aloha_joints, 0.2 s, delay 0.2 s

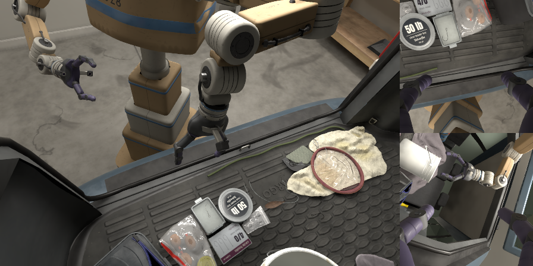R joints 17 41 -56 108 -7 31 5, 325 -28 279, 22 94 24, -55 -8 83, 85, tips 0 -51 146, 0 50 147. L joints 115 53 -110 102 -76 7 -90, 435 362 272, 21 -6 -98, 64 -75 18, 92, tips 0 54 146, 0 -54 147. Torso joints 551. Camera 726 440 800, -55 -16 -82, -36 93 6
[2.001, 0.927, -1.919, 1.788, -1.325, 0.119, -1.567, 0.73, 0.000, 0.054, 0.146, 0.000, -0.054, 0.147, 0.298, 0.723, -0.973, 1.885, -0.120, 0.537, 0.081, 0.67, 0.000, -0.051, 0.146, 0.000, 0.050, 0.147, 0.551]

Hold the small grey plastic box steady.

[2.032, 0.621, -2.157, 1.820, -1.332, -0.084, -1.133, 0.73, 0.000, 0.055, 0.146, 0.000, -0.054, 0.146, 0.210, 0.644, -1.042, 1.881, 0.099, 0.481, -0.508, 0.67, 0.000, -0.052, 0.146, 0.000, 0.050, 0.147, 0.552]
